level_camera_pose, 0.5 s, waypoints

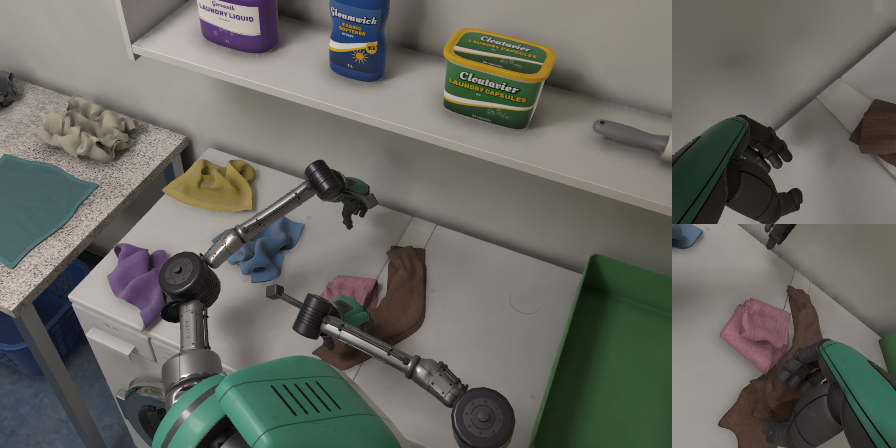R 11 1162 799, 0 100 1, 57 -1 82, 44, tips 15 17 124, 21 76 125, 4 76 126, -13 76 122, -28 79 109. L 47 1130 1095, 1 100 0, -52 1 -85, 31, tips 15 -24 124, 21 -70 125, 4 -70 126, -12 -71 122, -28 -73 109. Base. Camera 2066, 0 72 69, 100 0 0
R503790450500600501557499582044t500500500i500500500m500500500r500500500l500500500 L512782524501600500448501415031t500500500i500500500m500500500r500500500l500500500 B500500500

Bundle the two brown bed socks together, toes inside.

R501799449505600507562491578044m500501500r500499500 L512782524501600500448501415032
